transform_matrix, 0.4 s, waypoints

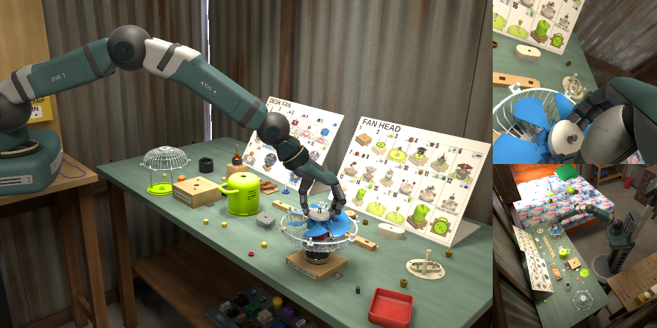R 759 -248 150, 1 -1 -100, 94 -34 1, 43, tips 16 16 124, 21 74 125, 4 75 125. Base. Camera 320 -1132 615, 26 91 -33, 96 -28 0
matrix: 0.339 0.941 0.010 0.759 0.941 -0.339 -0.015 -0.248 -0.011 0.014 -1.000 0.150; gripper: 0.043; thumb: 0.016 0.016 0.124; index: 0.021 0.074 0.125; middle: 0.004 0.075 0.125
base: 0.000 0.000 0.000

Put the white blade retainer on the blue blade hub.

matrix: 0.095 0.996 -0.007 0.758 0.977 -0.094 -0.191 -0.247 -0.191 0.012 -0.982 0.148; gripper: 0.029; thumb: 0.015 0.027 0.123; index: 0.020 0.068 0.124; middle: 0.004 0.071 0.125
